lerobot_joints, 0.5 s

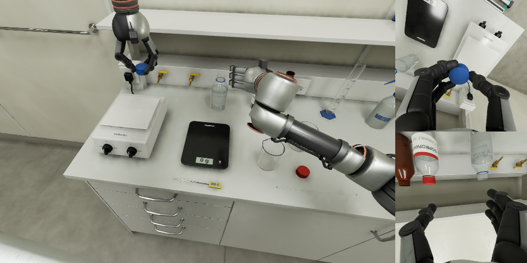R joints 62 21 -73 103 5 -67 -23, 739 -24 239, 90 24 -37, -26 97 0, 100, tips 0 -59 145, 23 58 147, 0 58 147, -23 57 147. L joints 123 41 -123 75 -64 87 143, 609 304 299, 0 0 -100, -45 89 0, 32, tips 0 22 144, 23 -14 144, 0 -28 147, -23 -16 145. Torso joints 766. Base. Camera 127 16 595, 66 15 -74, 23 -97 0
{"right_j1.pos": 61.9, "right_j2.pos": 21.3, "right_j3.pos": -73.1, "right_j4.pos": 102.6, "right_j5.pos": 4.9, "right_j6.pos": -67.3, "right_j7.pos": -22.6, "right_grip.pos": 79, "right_thumb_x.pos": 0.0, "right_thumb_y.pos": -59.5, "right_thumb_z.pos": 145.1, "right_index_x.pos": 23.0, "right_index_y.pos": 57.6, "right_index_z.pos": 147.1, "right_middle_x.pos": 0.0, "right_middle_y.pos": 57.9, "right_middle_z.pos": 147.1, "right_ring_x.pos": -23.0, "right_ring_y.pos": 57.5, "right_ring_z.pos": 147.1, "left_j1.pos": 123.2, "left_j2.pos": 41.0, "left_j3.pos": -123.2, "left_j4.pos": 75.2, "left_j5.pos": -63.9, "left_j6.pos": 87.4, "left_j7.pos": 143.4, "left_grip.pos": 25, "left_thumb_x.pos": 0.0, "left_thumb_y.pos": 21.5, "left_thumb_z.pos": 143.7, "left_index_x.pos": 23.0, "left_index_y.pos": -14.2, "left_index_z.pos": 143.8, "left_middle_x.pos": 0.0, "left_middle_y.pos": -28.2, "left_middle_z.pos": 147.0, "left_ring_x.pos": -23.0, "left_ring_y.pos": -16.2, "left_ring_z.pos": 144.5, "t1.pos": 765.7, "forward.pos": 0.0, "left.pos": 0.0, "turn_left.pos": 0.0}

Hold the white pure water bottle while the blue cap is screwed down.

{"right_j1.pos": 58.7, "right_j2.pos": 18.8, "right_j3.pos": -74.9, "right_j4.pos": 100.5, "right_j5.pos": 0.0, "right_j6.pos": -66.8, "right_j7.pos": -20.4, "right_grip.pos": 78, "right_thumb_x.pos": 0.0, "right_thumb_y.pos": -59.3, "right_thumb_z.pos": 145.0, "right_index_x.pos": 23.0, "right_index_y.pos": 56.6, "right_index_z.pos": 147.1, "right_middle_x.pos": 0.0, "right_middle_y.pos": 56.9, "right_middle_z.pos": 147.1, "right_ring_x.pos": -23.0, "right_ring_y.pos": 56.5, "right_ring_z.pos": 147.1, "left_j1.pos": 122.2, "left_j2.pos": 38.9, "left_j3.pos": -122.7, "left_j4.pos": 74.0, "left_j5.pos": -63.4, "left_j6.pos": 86.9, "left_j7.pos": 144.3, "left_grip.pos": 14, "left_thumb_x.pos": 0.0, "left_thumb_y.pos": -2.5, "left_thumb_z.pos": 133.5, "left_index_x.pos": 23.0, "left_index_y.pos": -9.4, "left_index_z.pos": 141.9, "left_middle_x.pos": 0.0, "left_middle_y.pos": -0.6, "left_middle_z.pos": 137.2, "left_ring_x.pos": -23.0, "left_ring_y.pos": -7.2, "left_ring_z.pos": 140.9, "t1.pos": 765.7, "forward.pos": 0.0, "left.pos": 0.1, "turn_left.pos": 0.0}
